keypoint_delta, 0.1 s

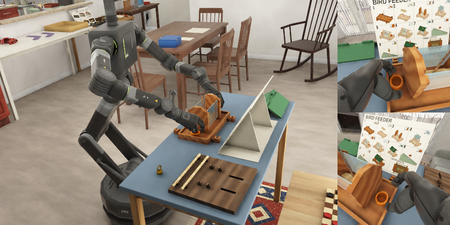R 69 775 1380, 21 87 45, 94 -4 -35, 55, tips 15 12 125, 24 81 125, 6 82 126, -10 40 66, -21 39 59. L 196 798 1650, -17 85 -50, -95 0 32, 55, tips 15 -12 125, 24 -81 126, 6 -82 125, -10 -41 64, -22 -40 58. Base. Camera 860, -3 44 90, 100 8 0

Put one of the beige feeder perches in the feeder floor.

R485487463506517476510508465t500500500i500500500m500500500r500500500l500500500 L470487520499500501499500501t500499500i500500500m500500500r500501501l500500502 B500500500
